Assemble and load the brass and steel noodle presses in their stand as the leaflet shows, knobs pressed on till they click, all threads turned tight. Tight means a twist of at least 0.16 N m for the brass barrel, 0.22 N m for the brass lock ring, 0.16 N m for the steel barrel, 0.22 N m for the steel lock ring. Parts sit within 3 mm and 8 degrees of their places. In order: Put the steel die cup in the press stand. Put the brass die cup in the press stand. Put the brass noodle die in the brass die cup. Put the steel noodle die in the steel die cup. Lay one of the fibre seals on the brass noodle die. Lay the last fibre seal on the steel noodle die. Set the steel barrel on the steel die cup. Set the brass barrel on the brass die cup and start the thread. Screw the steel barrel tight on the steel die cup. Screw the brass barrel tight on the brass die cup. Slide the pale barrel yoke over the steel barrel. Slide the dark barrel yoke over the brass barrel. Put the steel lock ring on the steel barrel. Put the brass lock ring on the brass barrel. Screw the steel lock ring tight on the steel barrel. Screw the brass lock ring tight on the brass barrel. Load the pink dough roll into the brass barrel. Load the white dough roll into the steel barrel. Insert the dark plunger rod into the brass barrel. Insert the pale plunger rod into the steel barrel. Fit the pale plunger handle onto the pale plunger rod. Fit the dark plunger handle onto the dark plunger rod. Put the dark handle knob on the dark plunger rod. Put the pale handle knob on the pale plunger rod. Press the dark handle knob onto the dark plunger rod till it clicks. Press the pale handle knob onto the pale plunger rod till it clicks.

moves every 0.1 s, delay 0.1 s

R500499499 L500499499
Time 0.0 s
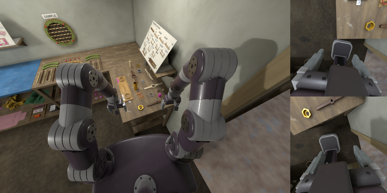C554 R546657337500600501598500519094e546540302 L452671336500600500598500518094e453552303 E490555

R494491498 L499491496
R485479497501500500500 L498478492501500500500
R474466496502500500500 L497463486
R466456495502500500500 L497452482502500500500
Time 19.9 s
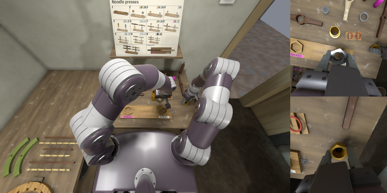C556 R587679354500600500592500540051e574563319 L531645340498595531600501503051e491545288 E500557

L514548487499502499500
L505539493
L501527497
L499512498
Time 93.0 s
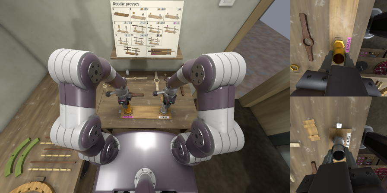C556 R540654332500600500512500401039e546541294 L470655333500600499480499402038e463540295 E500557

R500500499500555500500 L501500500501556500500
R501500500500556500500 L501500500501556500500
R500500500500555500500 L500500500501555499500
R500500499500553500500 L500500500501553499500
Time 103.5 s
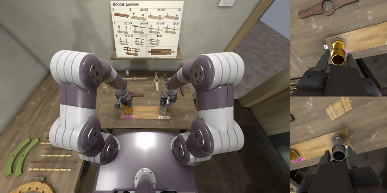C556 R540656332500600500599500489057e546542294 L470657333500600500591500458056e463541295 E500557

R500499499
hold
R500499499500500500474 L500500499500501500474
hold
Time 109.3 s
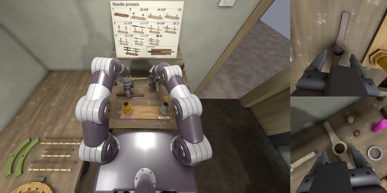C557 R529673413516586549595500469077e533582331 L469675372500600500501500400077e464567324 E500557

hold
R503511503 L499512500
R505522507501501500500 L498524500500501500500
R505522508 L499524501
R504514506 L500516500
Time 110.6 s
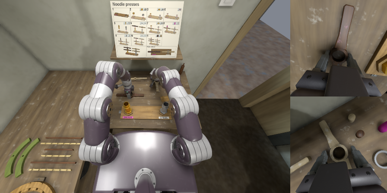C557 R531682416516586549595500468077e534591334 L468685372500600500500500400057e464574327 E500557

hold
hold
hold
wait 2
R500490498500499500500
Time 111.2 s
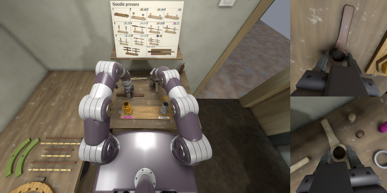C557 R531682416516586549595500468056e534591334 L468685372500600500500500400057e464574327 E500557

R500482494500497500500
R501475482497491501500
R503473468493484502500
R504472456489477502500
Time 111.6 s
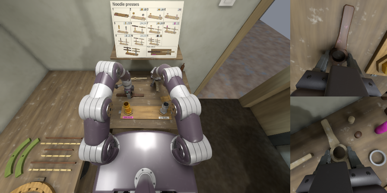C557 R531676413513587548597500475056e535583332 L468685372500600500500500400057e464574327 E500557

R505472449487472501500
R505471444487468500500
R505470442489465499500
R505470442493463499500
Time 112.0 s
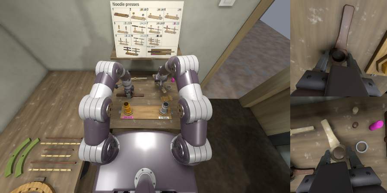C557 R533664392496593536599499514056e543562323 L468685372500600500500500400057e464574328 E500557

R505471443497463500500
R505471443501463503500
R505471442505464506500
R504472442507466509500
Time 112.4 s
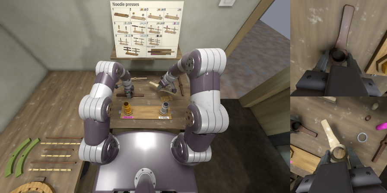C557 R535652369480594526578500563056e550547307 L468685372500600500500500400057e464574328 E500557

R504474444507469511500
R503480452505475510500 L500499500
R502487460503481507500
R501497473501488504500
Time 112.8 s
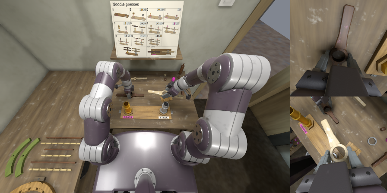C556 R538642346457588522544499590056e556540289 L468685373500600500500500400057e464574328 E500557

R501506485500493502500
R500507494
hold
hold
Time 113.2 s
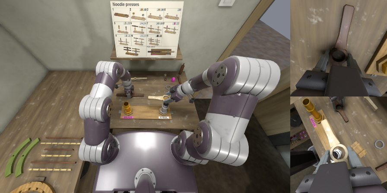C556 R538643339451586517532500595056e558540287 L468685373500600500500500400057e464574328 E500557

R500498498500500500500
hold
R500499499
hold
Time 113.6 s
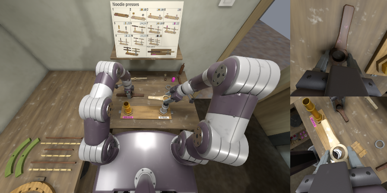C556 R538643338451586517532500595056e557540287 L468685373500600500500500400057e464574328 E500557

hold
R500501489500498500500
R501503481500495500500
R501506483500495500500
R500510489500496500500
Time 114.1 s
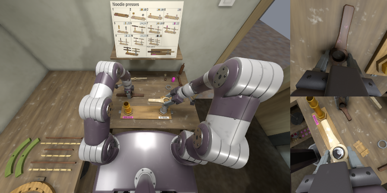C556 R539644334450586515528500596056e558540286 L468685373500600500500500400057e464574328 E500557

R500511495
R500510498
R500512499
R500516498
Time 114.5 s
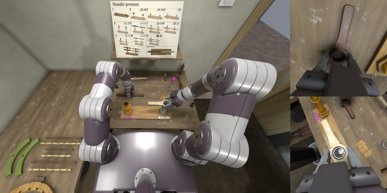C556 R539649332450586513526500597056e559542288 L468685373500600500500500400057e464574328 E500557

R500515498
R500511499
R500505499
hold
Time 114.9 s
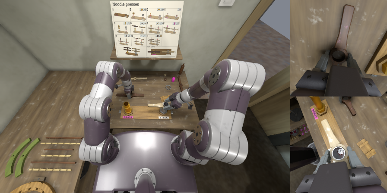C556 R539655332450586513526500597056e560546292 L468685373500600500500500400057e464574328 E500557

hold
R500499499500500500516 L500488499
R500498499 L500474498
R500488499500499499500 L499459492
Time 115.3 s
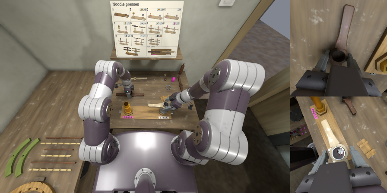C557 R539655332450586513526500597072e560546292 L468682372500600500500500400057e464573327 E500557

R501478501499497498500 L499449484
R503475511498493494500 L499446474
R506479524498488490497 L499449465
R509491540498482485500 L499455458
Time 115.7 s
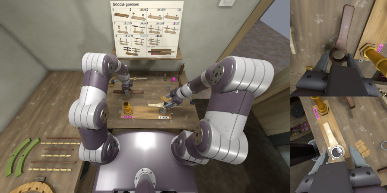C556 R540647336455589508519500598070e558542290 L468661365500600501500501400057e463557317 E500557

R512503552499478481500 L499460453
R514513557501476479500 L499467451
R515518558504474478500 L498472450
R515521557506473477500 L498482456
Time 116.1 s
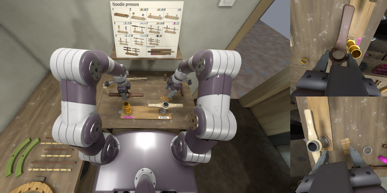C556 R545649358481598496485501599069e555547305 L468645345500600501500501400057e462541297 E500557

R515524557508473478500 L499493465
R515528556510474480500 L500504479
R515531554512476481500 L500511490
R514534544512479484500 L500509496
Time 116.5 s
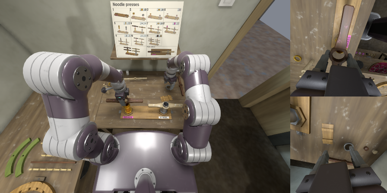C556 R552660382511599506449501586069e549561322 L468644333500600500500500400057e461536285 E500557

R512533531510484489500
R509527517507490494500
R506520506504495497500
R503511501
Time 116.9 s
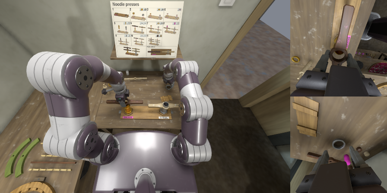C556 R556672394522595520433500574069e547574329 L468646332500600500500500400057e461537286 E500557

hold
hold
hold
hold
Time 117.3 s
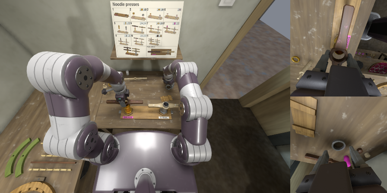C556 R556674395523595521432500574069e547576330 L468646332500600500500500400057e461537286 E500557

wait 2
R503511503 L503505498
R506522507 L505511498500499500500
R506522507 L504511499
R504514504500500500473 L501509499
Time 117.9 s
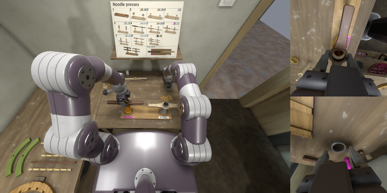C556 R558679396523595521432500574069e548580332 L469648332500600500501500400057e462538288 E500557

R502505500 L500512498
L500516498
L500515499
L500511500
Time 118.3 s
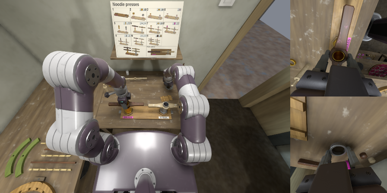C556 R559683397523595521432500574051e548584333 L469654332500600500501500400057e462540292 E500557

hold
L500501499
hold
hold
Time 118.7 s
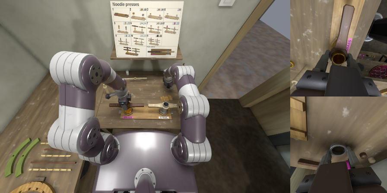C556 R559683397523595521432500574051e548584333 L469657332500600500501500400057e463542294 E500557

R500488499500499500500 L500499499500500500514
R499474496500498500500 L499497499
R495460485500496500500 L499487500500498500500
R491454471500493500500 L497476502500495500500
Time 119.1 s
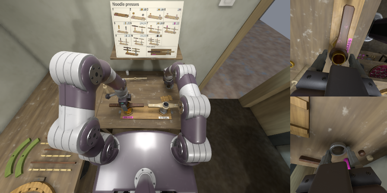C557 R559680397522595521432500573051e548579331 L469657332500600500501500400071e463542293 E500557

R488454459500490500500 L489471514501488499500
R486459451499489500500 L479474529501480498500
R484465449498489500500 L470485543500472497497
R484468447498489500500 L464496553500466497500
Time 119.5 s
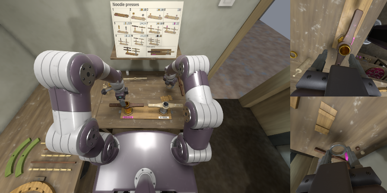C556 R554660381519595526422499563051e547558317 L464646339502600501518501402071e459539291 E500557

R484470446498488500500 L461504556502463498500
R483471444498488500500 L461508556503461498500
R483473443498489500500 L461510555504460498500
R484477444499490501500 L460511556504459498500
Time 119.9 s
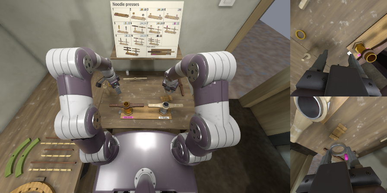C557 R548648361516595528414500550051e546542295 L450646358505600502560499420068e452546305 E500557

R487486451499492501500 L461514555505459499500
R489495461498494500500 L462519555505460500500
R493505475498496500500 L464527554505462500500
R497511488 L467534549505465501500
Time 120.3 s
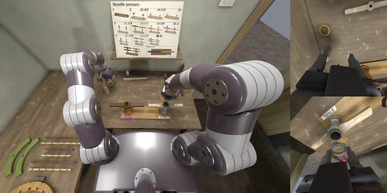C556 R542640338512595530407500537051e547535277 L431652385504599511597499474068e443561321 E500557

R499509496 L475540538504470501500
L482542527504475501500
L491535515503484501500
L497525507502493501500
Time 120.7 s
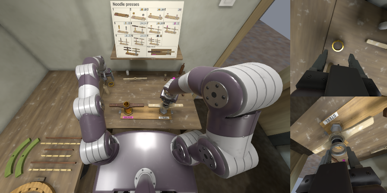C557 R541644335511595529407500536051e547536276 L421666400498599514599500515068e438583332 E500557

R501499498 L500513502502498501500
L500505500
hold
hold
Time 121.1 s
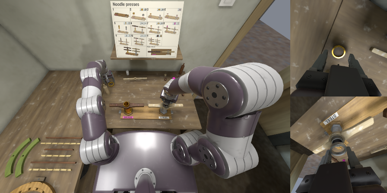C556 R541644335511595529407500536051e547536276 L419675404496599516597500525068e438589334 E500557

hold
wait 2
R499505496 L501510500
R497510493e497503507 L501521500
R498511495e496502508 L501521500
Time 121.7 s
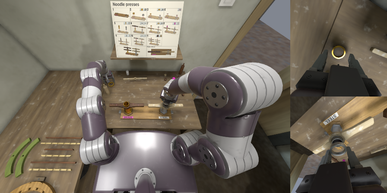C556 R541645335511595529407500536051e547536277 L419677404496598517597500525068e438590334 E500557

R499508497e497502508 L500514501500500500473
R501507498e498503508
R501506499e498503507 L501500499
R500504499e498502505
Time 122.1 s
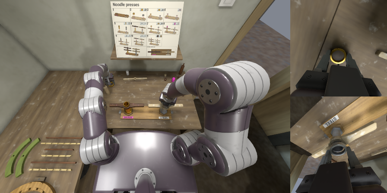C556 R540649333511595529407500536051e545538280 L419684404496599516597500525052e438596335 E500557

R500501499e499501502
Re500500500
L500500499
R500499499500499500519 L500498499
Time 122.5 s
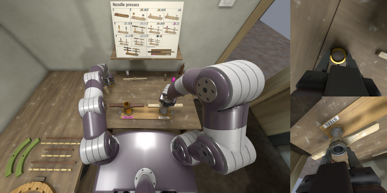C556 R540651333511595529407500536051e545538281 L419684404496599517597500525052e438596335 E500557

L501491499
R500499498499499501500 L501482499
R501499497491495503500 L500479498
R501500496484491504500 L499482497499499500500
